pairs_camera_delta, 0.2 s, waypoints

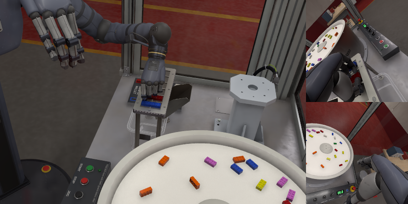R -173 -106 666, -6 78 62, 68 49 -55, 96, tips 15 -12 123, 21 106 124, 4 106 125, -13 107 122, -28 104 102. L -22 -15 1223, -7 83 56, 17 -54 82, 3, tips 18 -34 106, 18 -60 108, 7 -43 67, -10 -40 59, -21 -40 54. Base. Camera 1721, 6 -78 -62

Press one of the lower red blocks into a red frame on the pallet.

R: position x=+1 y=+0 z=+0 | L: position x=+0 y=+2 z=+2 rotation rx=+0.4 ry=+0.0 rz=+0.1 grip=-3 thumb thumb_x=+2 thumb_y=-21 thumb_z=-13 index index_x=+4 index_y=+20 index_z=-13 middle middle_x=+0 middle_y=-1 middle_z=-3 ring ring_x=-1 ring_y=-2 ring_z=-2 little little_x=+0 little_y=-2 little_z=-3 | base forward=+0 left=+0 turn_left=+0.0
